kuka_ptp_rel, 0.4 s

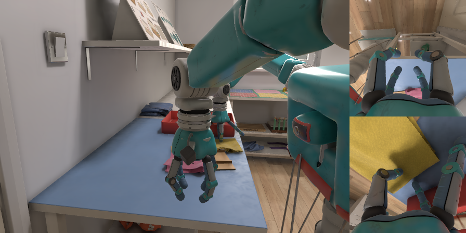R joints 109 94 -123 129 95 -62 134, 336 -382 21, -6 1 -100, 8 -100 -1, 31, tips 0 -22 124, 96 0 109, 0 22 124, -97 0 108. L joints 119 67 -108 116 -68 69 105, 424 224 120, -1 1 -100, 74 67 0, 43, tips 0 29 123, 28 0 123, 0 -28 123, -28 0 123. Torso joints 297. Base. Camera 405 646 371, 12 -96 -24, -99 -13 0

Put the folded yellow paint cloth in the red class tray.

R: PTP_REL {A1 -1.18, A2 -0.53, A3 -0.34, A4 -0.42, A5 -0.91, A6 1.21, A7 0.08}
R: GRIP(31.2)
L: PTP_REL {A1 0.00, A2 -0.07, A3 0.01, A4 -0.05, A5 0.02, A6 0.02, A7 0.02}
L: GRIP(44.1)
